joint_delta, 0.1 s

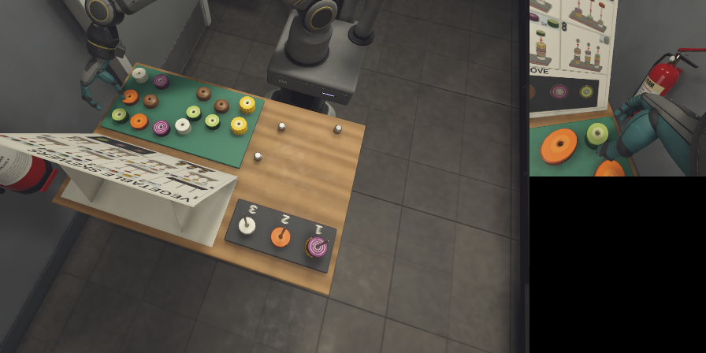R joints 57 48 2 61 37 43 -26, 484 -445 67, 27 28 -92, 72 -69 0, 53, tips 13 7 105, 18 72 106, 3 73 106. Torso joints 448. Base. Camera 771 81 690, -33 -10 -94, -32 95 1

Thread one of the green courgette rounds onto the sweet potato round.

R497503502506502489497501t500500500i500499500m500500500 B500500500
